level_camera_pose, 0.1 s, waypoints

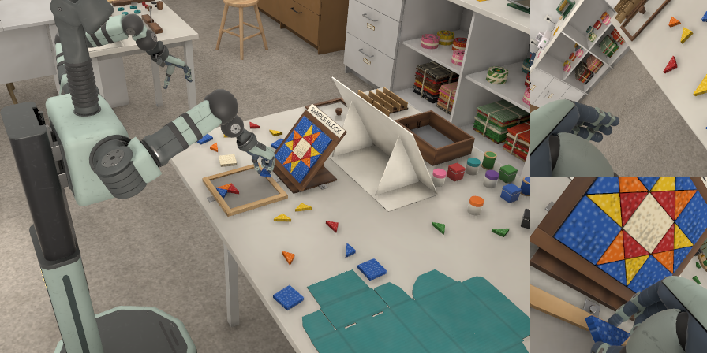R 1 1029 1501, 1 100 0, 100 -1 6, 9, tips 13 24 104, 13 55 105, 6 37 56, -8 35 50. L -307 879 1832, -1 100 0, -79 -1 -62, 81, tips 13 10 103, 18 -89 104, 3 -89 105, -11 -90 102. Base. Camera 1929, 0 57 82, 100 0 0
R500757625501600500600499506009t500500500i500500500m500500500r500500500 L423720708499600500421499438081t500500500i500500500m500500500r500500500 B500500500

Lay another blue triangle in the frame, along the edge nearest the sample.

R500760625501600500600499507000t500504499i500496499 L424720708499600500421500439081 B501499500
